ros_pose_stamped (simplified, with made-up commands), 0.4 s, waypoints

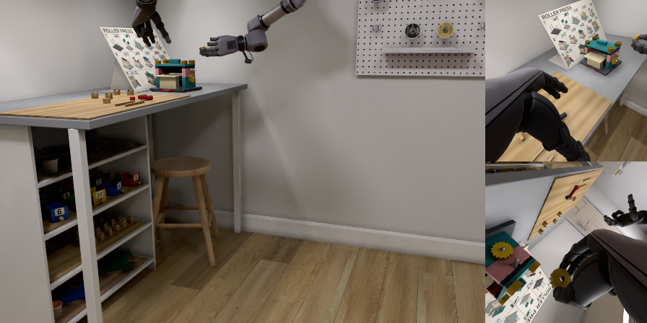R 284 -174 971, 98 18 0, -17 97 -17, 27, tips 15 25 124, 22 68 125, 5 66 125, -12 43 56, -28 40 51. L 160 200 1010, -12 -41 -91, -98 22 3, 96, tips 15 10 124, 26 -104 125, 5 -104 126, -11 -40 66, -27 -38 59. Base. Camera -1046 1341 998, 58 -77 -24, -80 -60 -1
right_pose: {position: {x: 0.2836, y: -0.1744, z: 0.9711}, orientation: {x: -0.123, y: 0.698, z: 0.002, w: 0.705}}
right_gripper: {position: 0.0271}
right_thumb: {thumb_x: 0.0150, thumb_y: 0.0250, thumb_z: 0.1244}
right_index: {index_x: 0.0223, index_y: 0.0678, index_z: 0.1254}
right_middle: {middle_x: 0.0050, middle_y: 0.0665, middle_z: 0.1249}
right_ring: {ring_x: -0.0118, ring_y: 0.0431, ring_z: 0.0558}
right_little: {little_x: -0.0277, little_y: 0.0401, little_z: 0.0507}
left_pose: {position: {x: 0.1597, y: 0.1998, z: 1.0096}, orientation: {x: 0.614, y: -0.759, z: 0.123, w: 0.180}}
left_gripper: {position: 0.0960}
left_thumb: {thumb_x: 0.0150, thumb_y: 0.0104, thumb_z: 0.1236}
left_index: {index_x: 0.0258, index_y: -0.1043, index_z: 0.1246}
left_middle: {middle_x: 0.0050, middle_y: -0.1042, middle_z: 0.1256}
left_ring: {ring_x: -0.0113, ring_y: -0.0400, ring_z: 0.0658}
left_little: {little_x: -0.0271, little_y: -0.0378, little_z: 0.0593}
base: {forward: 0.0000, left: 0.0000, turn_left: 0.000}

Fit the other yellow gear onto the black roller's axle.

right_pose: {position: {x: 0.2904, y: -0.1757, z: 0.8990}, orientation: {x: -0.125, y: 0.697, z: 0.006, w: 0.706}}
right_gripper: {position: 0.0117}
right_thumb: {thumb_x: 0.0169, thumb_y: 0.0380, thumb_z: 0.1204}
right_index: {index_x: 0.0223, index_y: 0.0608, index_z: 0.1234}
right_middle: {middle_x: 0.0050, middle_y: 0.0617, middle_z: 0.1240}
right_ring: {ring_x: -0.0117, ring_y: 0.0432, ring_z: 0.0558}
right_little: {little_x: -0.0274, little_y: 0.0397, little_z: 0.0510}
left_pose: {position: {x: 0.1600, y: 0.1999, z: 1.0097}, orientation: {x: 0.614, y: -0.758, z: 0.124, w: 0.181}}
left_thumb: {thumb_x: 0.0152, thumb_y: 0.0111, thumb_z: 0.1233}
left_index: {index_x: 0.0259, index_y: -0.1046, index_z: 0.1254}
left_middle: {middle_x: 0.0050, middle_y: -0.1035, middle_z: 0.1257}
left_ring: {ring_x: -0.0115, ring_y: -0.0403, ring_z: 0.0653}
left_little: {little_x: -0.0273, little_y: -0.0377, little_z: 0.0594}
